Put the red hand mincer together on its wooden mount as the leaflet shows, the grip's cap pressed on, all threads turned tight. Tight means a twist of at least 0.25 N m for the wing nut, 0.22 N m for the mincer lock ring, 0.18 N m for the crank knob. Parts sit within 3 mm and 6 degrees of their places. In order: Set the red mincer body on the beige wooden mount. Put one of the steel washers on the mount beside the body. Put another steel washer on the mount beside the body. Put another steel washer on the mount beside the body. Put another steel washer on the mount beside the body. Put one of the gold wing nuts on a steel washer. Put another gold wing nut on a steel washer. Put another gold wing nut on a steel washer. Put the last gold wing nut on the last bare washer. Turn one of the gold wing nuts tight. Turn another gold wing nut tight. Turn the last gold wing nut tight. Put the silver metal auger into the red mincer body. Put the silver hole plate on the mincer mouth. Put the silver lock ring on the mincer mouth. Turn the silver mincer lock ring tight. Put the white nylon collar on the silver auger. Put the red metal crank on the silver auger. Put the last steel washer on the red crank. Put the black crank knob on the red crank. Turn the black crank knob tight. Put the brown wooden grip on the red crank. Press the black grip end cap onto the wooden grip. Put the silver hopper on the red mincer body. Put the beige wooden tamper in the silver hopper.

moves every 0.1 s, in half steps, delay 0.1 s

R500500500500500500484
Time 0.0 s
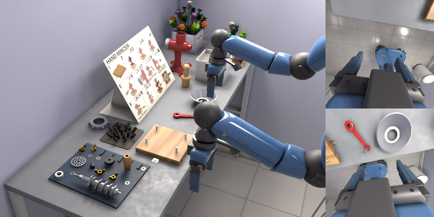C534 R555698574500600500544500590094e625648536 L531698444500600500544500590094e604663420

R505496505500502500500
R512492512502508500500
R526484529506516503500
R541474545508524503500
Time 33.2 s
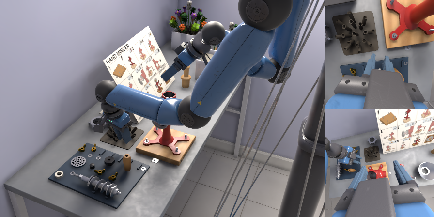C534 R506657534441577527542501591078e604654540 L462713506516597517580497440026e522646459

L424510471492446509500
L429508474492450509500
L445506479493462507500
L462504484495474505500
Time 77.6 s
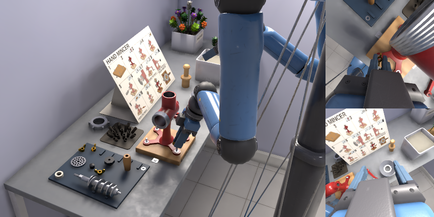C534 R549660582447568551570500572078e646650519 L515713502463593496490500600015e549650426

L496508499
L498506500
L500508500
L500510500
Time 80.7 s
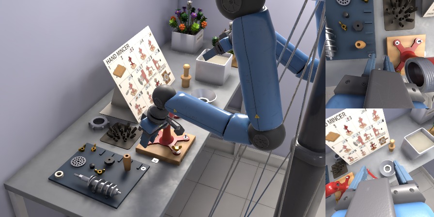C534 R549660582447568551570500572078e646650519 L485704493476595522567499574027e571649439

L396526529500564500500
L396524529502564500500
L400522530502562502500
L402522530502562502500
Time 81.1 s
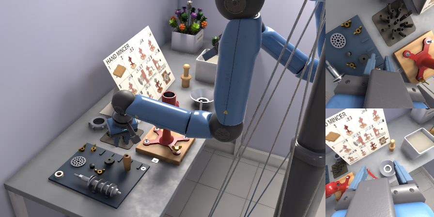C534 R549660582447568551570500572078e646650519 L461710500490594532594499534027e546654454

L408518531504560501500
L418514527504556501500
L436508522504546503500
L455502515504534503500
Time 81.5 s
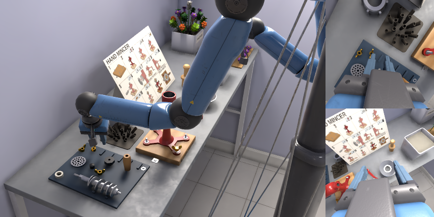C534 R549660582447568551570500572078e646650519 L440714507506593536599499487027e513649464

L474498508502520502500
L489498504502510500500
hold
hold
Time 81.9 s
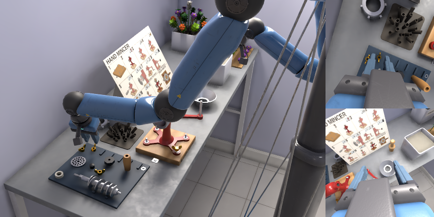C534 R549660582447568551570500572078e646650519 L436714508509593537597500476027e507646465

hold
hold
hold
L500510498
L501520496498500502500
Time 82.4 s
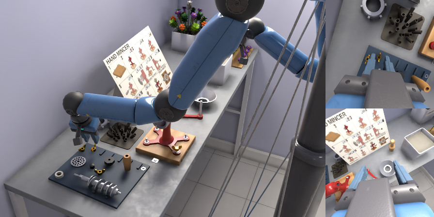C534 R549660582447568551570500572078e646650519 L436715508509593537597500477027e507646465

L501528496
L502534498
L502532498500498500500
L500528500
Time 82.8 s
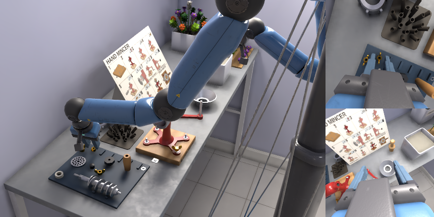C534 R549660582447568551570500572078e646650519 L437722507508593536597500477027e506645466

L500518500
L500508500
hold
hold
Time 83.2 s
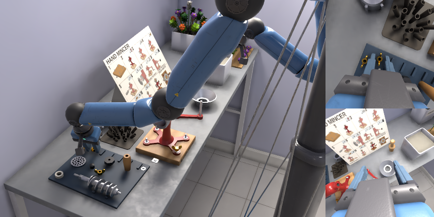C534 R549660582447568551570500572078e646650519 L437724507508593536597500477027e505645466

L500498500500500500473
hold
hold
hold
hold
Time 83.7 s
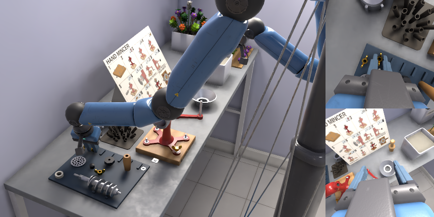C534 R549660582447568551570500572078e646650519 L437724508508593536597500477015e505645466

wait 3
L500486500
L502470500500502500500
L513452508500506500500
L530440517500512500500
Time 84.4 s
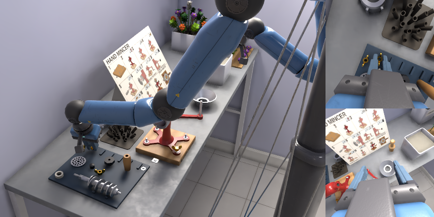C534 R549660582447568551570500572078e646650519 L437721508508593536597500477015e506645466

L557446534500526500500
L585460549500540498500
L599470551500546498500
L601474549500548500500
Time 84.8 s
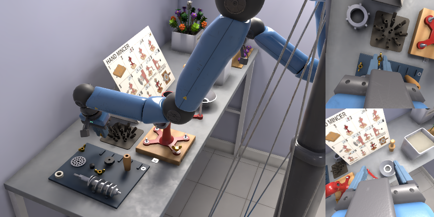C534 R549660582447568551570500572078e646650519 L449710514515593533591500459015e514649466

L604480548500552500500
L604484546500554498500
L604490544500556498500
L604496544500556498500
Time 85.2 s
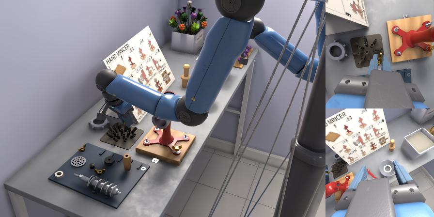C534 R549660582447568551570500572078e646650519 L471705525526593525569500428015e524651468

L595506540500554498500
L579512536500548498500
L553524523500532498500
L526532513500516498500
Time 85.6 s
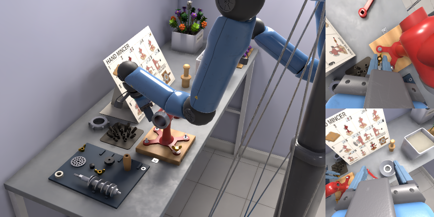C534 R549660582447568551570500572078e646650519 L492706534534593512535500406015e529652470

L509526506
L500514500
hold
hold
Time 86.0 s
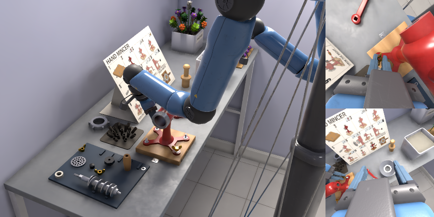C534 R549660582447568551570500572078e646650519 L495711535536593510528500404015e529652471

hold
hold
hold
L500504500500502500500
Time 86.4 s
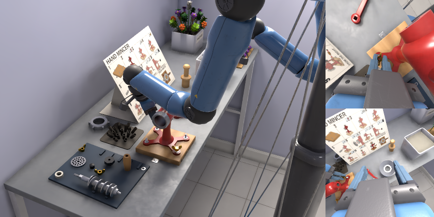C534 R549660582447568551570500572078e646650519 L495711535536593510528500404015e529652471

L502510500
L502510502
L500510500
L502508500
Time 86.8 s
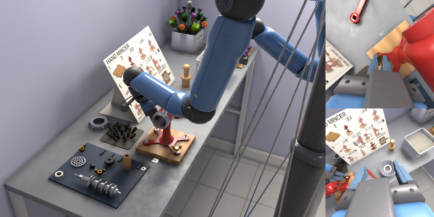C534 R549660582447568551570500572078e646650519 L495714535536593510527500404015e529652471

L504506501
L504506501
L500508500
L500514500
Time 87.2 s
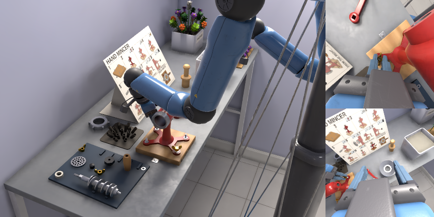C534 R549659581447568551570500572078e646649519 L496714536536593510527500404015e529651472

L500520500
L500522500500500502500
L498522498
hold
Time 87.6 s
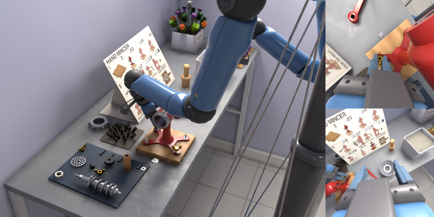C534 R549660581447568551570500572078e646649518 L496716536536593510527500404015e529651472

hold
hold
L498508500
L496506499
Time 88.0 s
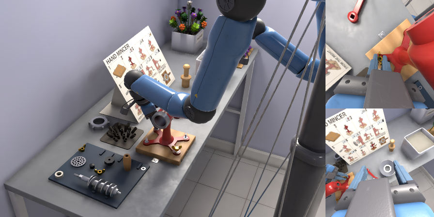C534 R549660581447568551570500572078e646650519 L496716535536593510527500404014e529652472

hold
hold
L498504500
hold
hold
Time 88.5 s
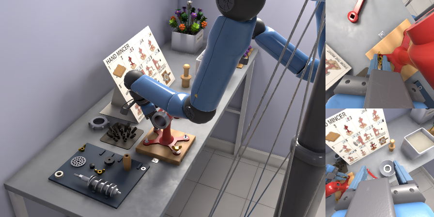C534 R549659582447568551570500572078e646650519 L496716535536593510527500404014e529652472

L500504502
hold
L498504502
hold
hold
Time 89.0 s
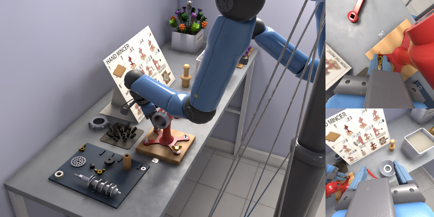C534 R549659581447568551570500572078e646650519 L496716535536593510527500404014e529652472

L496504501
hold
hold
L496506499
L496508499
L498510502
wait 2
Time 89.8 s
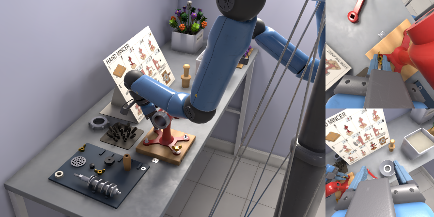C534 R549659581447568551570500572078e646649519 L496716535536593510527500404014e529651472

hold
L496508499
L496506499
hold
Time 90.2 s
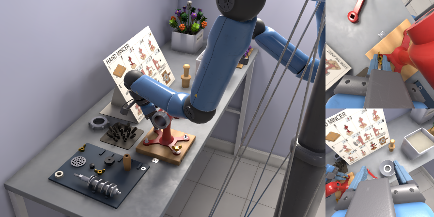C534 R549660581447568551570500572078e646650519 L496716535536593510527500404014e529651472

L496506497
L498506498
L500506498
L500506500
L502506502
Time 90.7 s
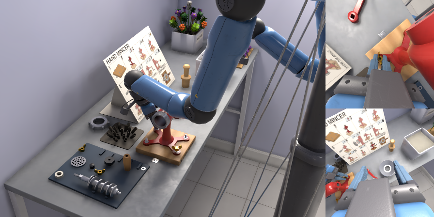C534 R549660582447568551570500572078e646650519 L496716535536593510527500404014e529652471

hold
L499506504
L497506504
L495506503
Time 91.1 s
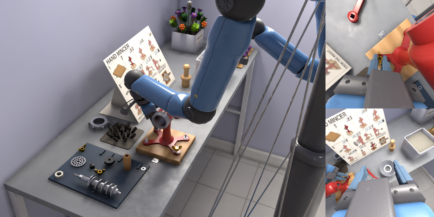C534 R549659581447568551570500572078e646650519 L496716535536593510527500404014e529652472

hold
L494506501
hold
L494506499
L496508499
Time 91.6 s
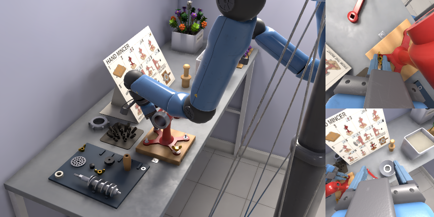C534 R549659582447568551570500572078e646650519 L496716535536593510527500404014e528651472

L498510502
hold
hold
hold
L498506502504500490500
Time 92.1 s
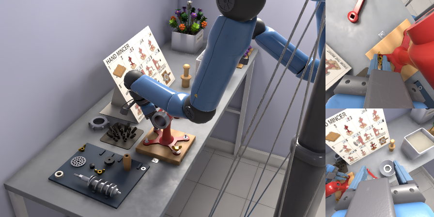C534 R549659581447568551570500572078e646650519 L496716535536593510527500404014e528651472

L500502500506500477500
L500502500507500471500
L500500500509500469500
L500500500509500471500
